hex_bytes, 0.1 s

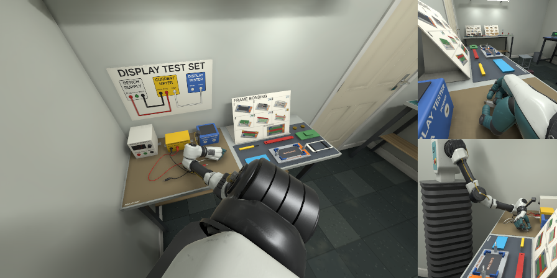R 67 697 566, 33 75 58, 94 -19 -28, 5, tips 18 32 106, 18 61 108, 6 43 75, -10 40 66, -21 39 60. Base. Head -55 46. Camera 706, 0 72 69, 100 0 0

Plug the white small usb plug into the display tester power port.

8037F78067F48467C8F7580080680D7FC82381A80080080D7F380080D800800800800800800800800
